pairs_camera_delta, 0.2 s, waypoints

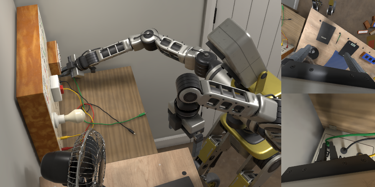R -392 -103 1906, -80 30 52, 20 95 -24, 10. L 127 132 1118, 2 70 72, 50 61 -61, 110. Base. Camera 1367, -2 -70 -72

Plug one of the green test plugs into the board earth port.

R: position x=-11 y=+2 z=-1 grip=-10 | L: position x=+0 y=+0 z=+0 | base forward=+0 left=+0 turn_left=+0.0
